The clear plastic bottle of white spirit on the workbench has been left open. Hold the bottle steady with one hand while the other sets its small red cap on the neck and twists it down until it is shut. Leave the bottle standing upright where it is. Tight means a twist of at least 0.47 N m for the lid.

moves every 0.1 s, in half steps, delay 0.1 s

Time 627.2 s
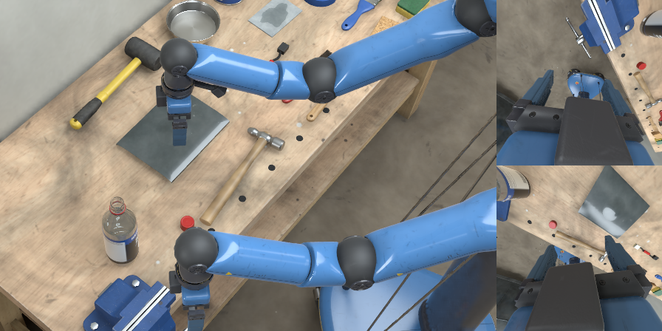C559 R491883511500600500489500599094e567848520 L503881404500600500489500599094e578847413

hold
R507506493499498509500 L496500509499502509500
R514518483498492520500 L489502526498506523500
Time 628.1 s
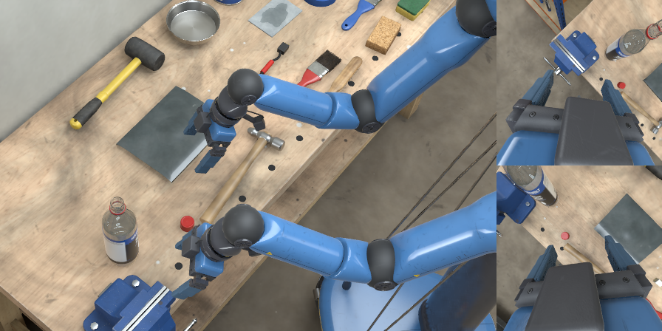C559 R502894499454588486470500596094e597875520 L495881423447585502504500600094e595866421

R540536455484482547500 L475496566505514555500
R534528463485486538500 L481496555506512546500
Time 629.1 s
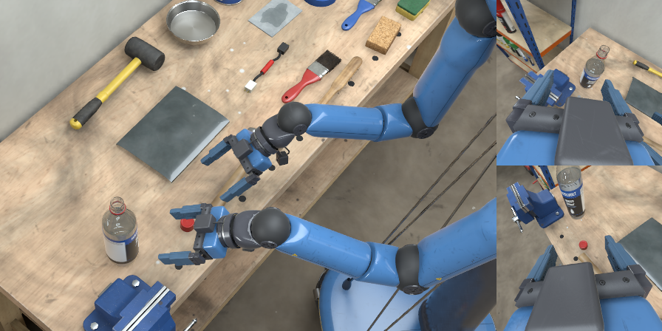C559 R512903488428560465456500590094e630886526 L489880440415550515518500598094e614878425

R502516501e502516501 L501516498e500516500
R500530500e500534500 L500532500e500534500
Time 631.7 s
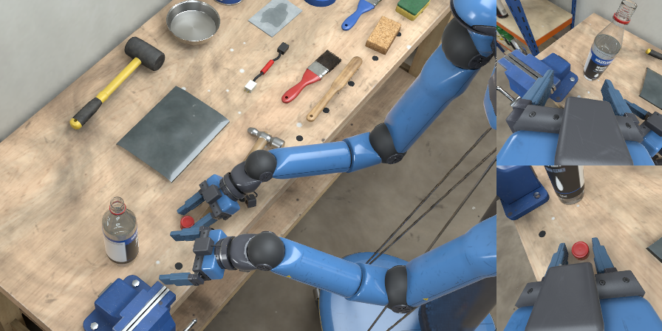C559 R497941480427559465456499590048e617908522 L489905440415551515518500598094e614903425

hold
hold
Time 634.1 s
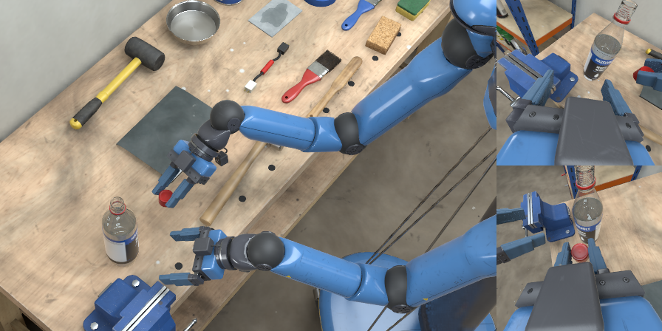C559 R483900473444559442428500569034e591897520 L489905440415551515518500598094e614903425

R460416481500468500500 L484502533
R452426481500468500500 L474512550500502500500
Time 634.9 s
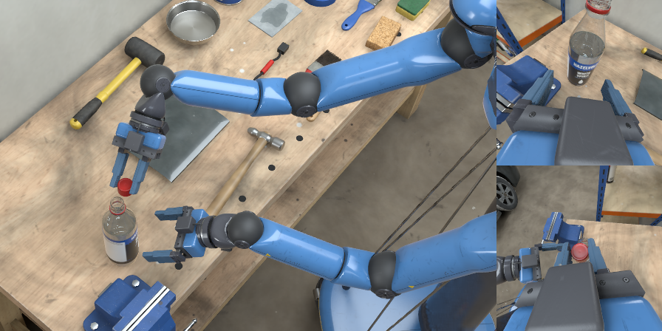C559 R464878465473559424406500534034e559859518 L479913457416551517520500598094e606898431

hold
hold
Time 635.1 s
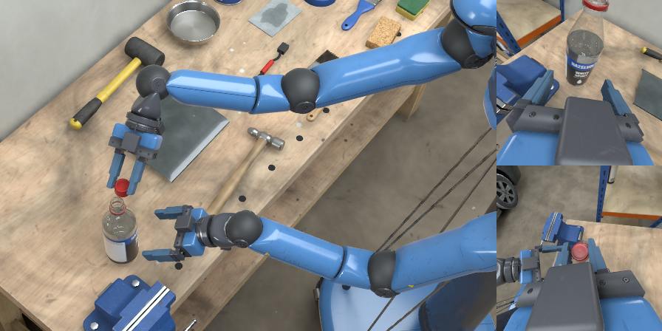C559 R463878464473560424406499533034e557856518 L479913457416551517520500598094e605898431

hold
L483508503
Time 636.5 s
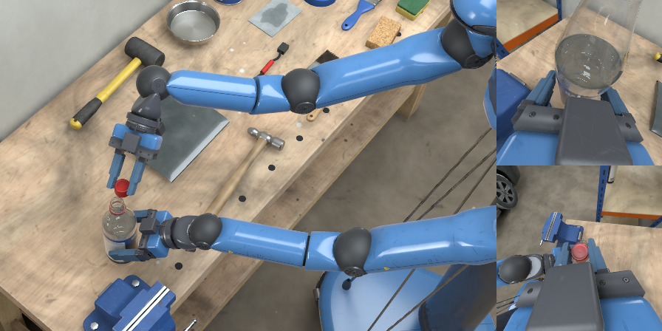C559 R463878464473560424406499533034e557856518 L459924461415550518520499598086e586881435

L503498500500500500493
hold
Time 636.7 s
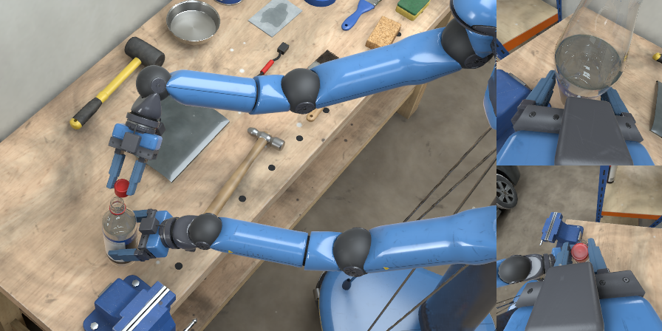C559 R463878464473560424406499533034e557856518 L459924461415550518520499598086e586881435

L500500500500500500493
hold
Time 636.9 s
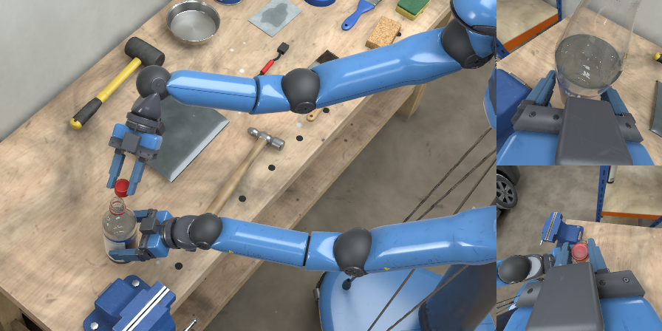C559 R463878464473560424406499533034e557856518 L460924461415550518520499598086e587881435

hold
L502498501500500500493
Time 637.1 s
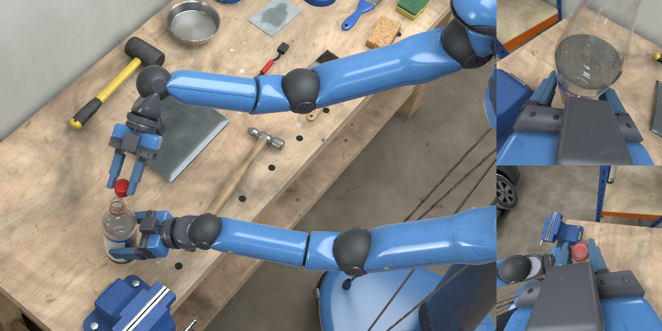C559 R463878464473560424406499533034e557856518 L459924461415550518520499598079e586881435

hold
L501500498500500500493
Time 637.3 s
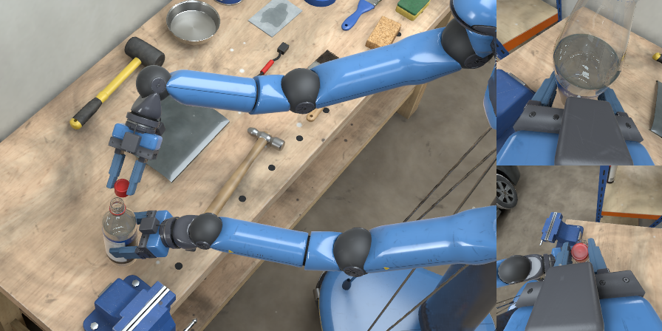C559 R463878464473560424406499533034e557856518 L459924462415550518520500598075e586881435

hold
hold
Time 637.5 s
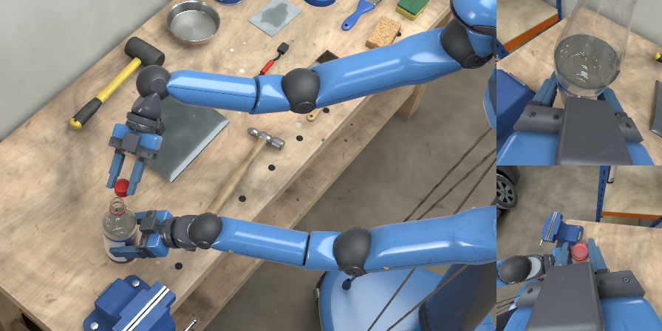C559 R463878464473560424406499533034e557856518 L459924462415550518520500598073e586881435

hold
L501500498501500498493
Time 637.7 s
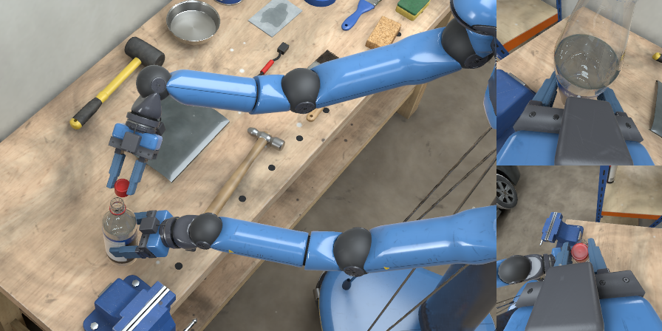C559 R463878464473560424406499533034e557856518 L459924462415550518520500598073e586881435

hold
L500500500500500500500
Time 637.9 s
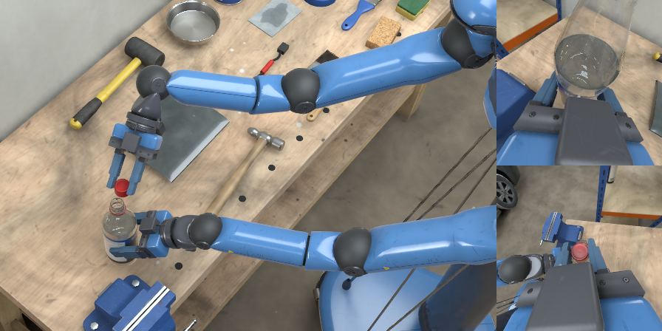C559 R463878464473560424406499533034e557856518 L460924462416551518520499598073e586881435

hold
hold
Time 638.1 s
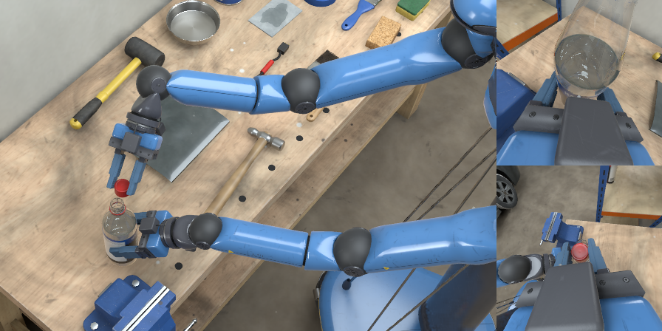C559 R463878464473560424406499533034e557856518 L459924462416551518520500598073e586881435

hold
R498500496
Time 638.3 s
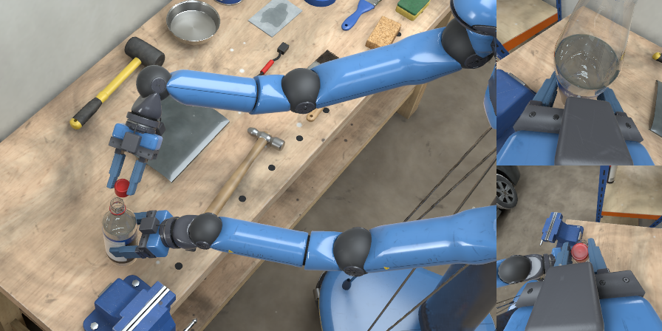C559 R463878464473560424406499533034e557856518 L459924462416551518520500598073e586881435

R496500492498500499500
R497500490
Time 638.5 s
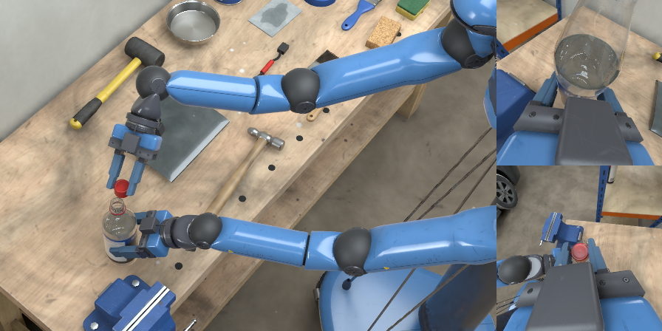C559 R463878464473560424406500533034e557856518 L459924462416551518520500598073e586881435

R497500490
R497502490 L501498498
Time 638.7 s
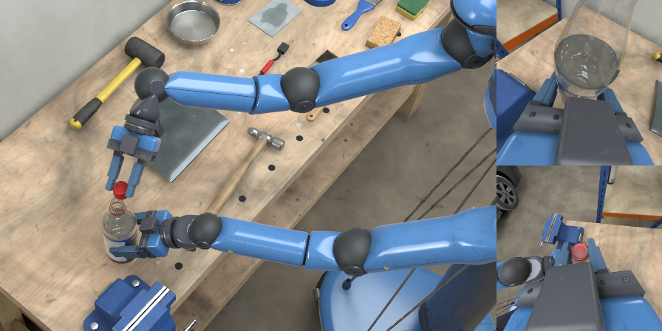C559 R462878463473559424406500533034e557854518 L459924462416551518520500598073e586881435

R495500489
R497500490
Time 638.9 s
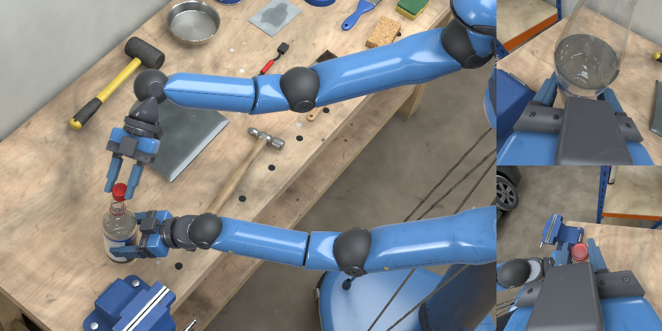C559 R462878462473559424406500533034e556853517 L460924462416551518520499598073e586881435

R497500490
R497500490
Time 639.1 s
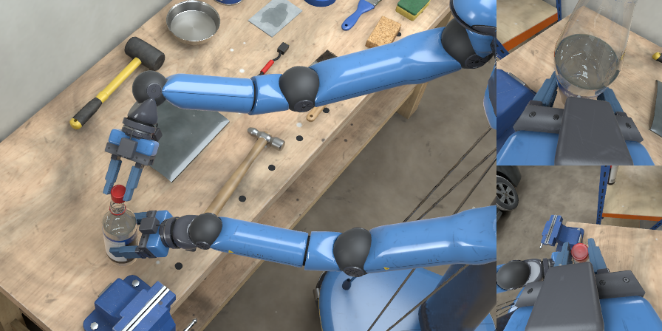C559 R461879461473559424406500533034e556852516 L460924462416551518520499598073e586881435

R497500490
R499504492
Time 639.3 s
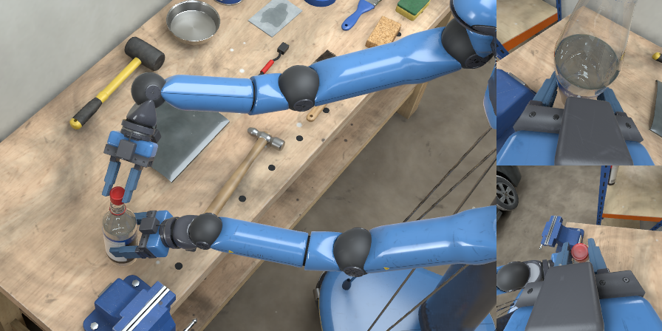C559 R461879459473559424406500533034e556851516 L460924462416551518520499598073e586881435

R499506494
R500508497
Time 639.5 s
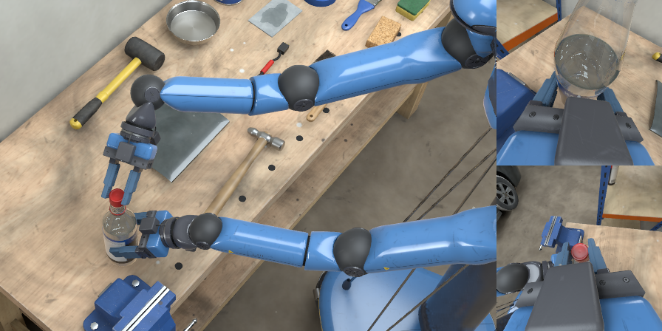C559 R461879459473559424406500533034e555850515 L460924462416551518520499598073e586881435

R500508500
R500508500
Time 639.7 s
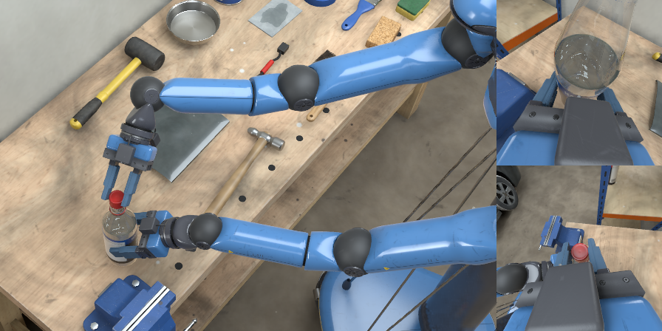C559 R461880458473559424406500533034e555850515 L460924462416551518520499598073e586881435

R500510500
R500510500
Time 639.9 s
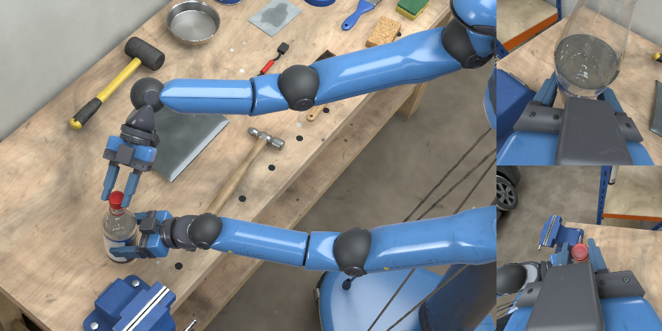C559 R460881458473559424406500533034e555850515 L460924462416551518520499598073e586881435

R503514500
R501510498
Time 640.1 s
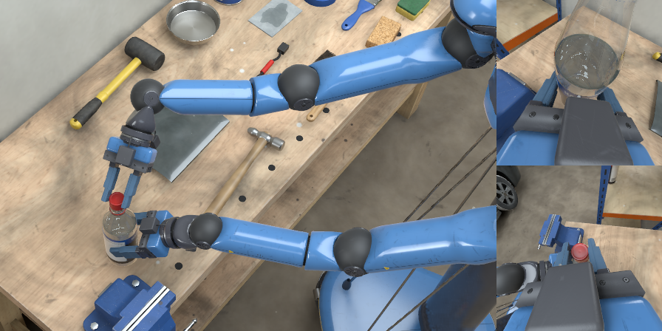C559 R461883458473559424406500533034e555849515 L460924462416551518520500598073e586881435

R500510500
R500508500
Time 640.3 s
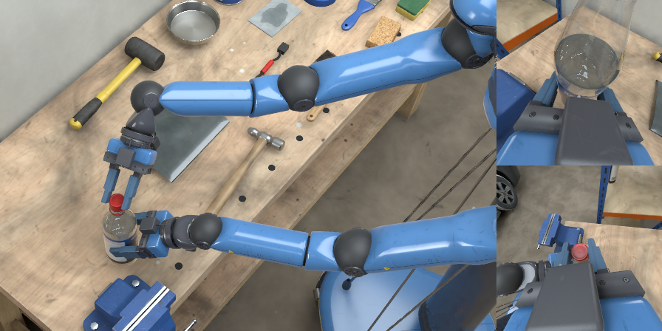C559 R461884458473559424406500533034e555850515 L460924462416551518520499598072e587881435

R502508501
R503510500
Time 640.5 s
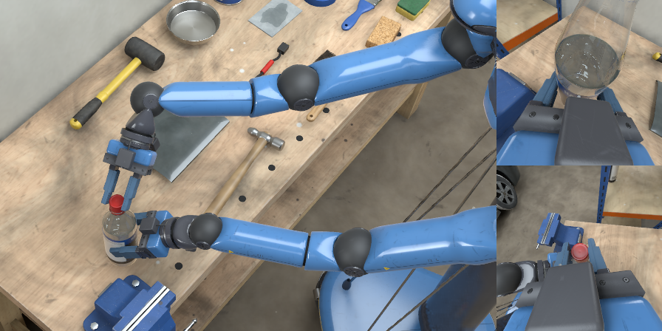C559 R460885458473559424406500533034e555849515 L460924462416551518520499598072e586881435

R503510500501500498500 L500498500
R502498501
